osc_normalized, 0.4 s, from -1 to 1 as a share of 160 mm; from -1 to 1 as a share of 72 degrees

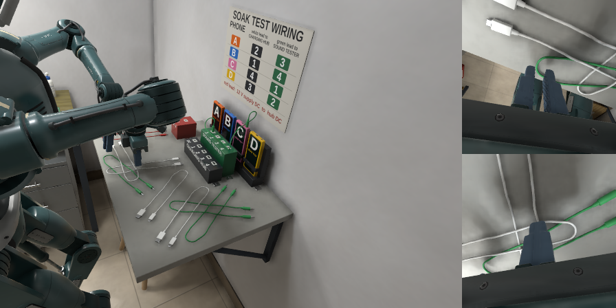R 356 74 40, 0 -1 -100, 0 -100 1, 0. L 281 200 40, -17 -4 -98, 23 -97 0, 13. Base. Camera 192 -689 606, 49 68 -55, 85 -51 14

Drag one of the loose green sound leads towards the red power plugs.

[0.002, 0.004, -0.120, 0.000, 0.000, 0.000, 1.00, -0.023, 0.011, -0.149, 0.001, 0.001, -0.033, 0.76, 0.000, 0.000, 0.000]
